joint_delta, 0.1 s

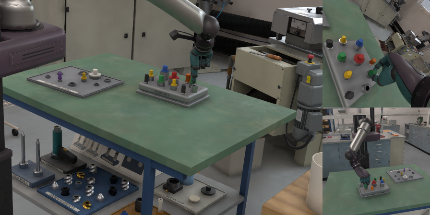R joints 10 85 -38 48 -87 -56 81, 725 -188 78, 3 2 -100, 87 50 4, 4, tips 15 33 124, 17 57 126, 7 45 62, -10 43 56, -22 42 51. Torso joints 877. Base. Camera -863 -917 621, 82 44 -36, 49 -87 7

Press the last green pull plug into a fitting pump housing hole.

R504512503489503505498496t502519493i502481492m500500500r500499500l500500500 B500500500
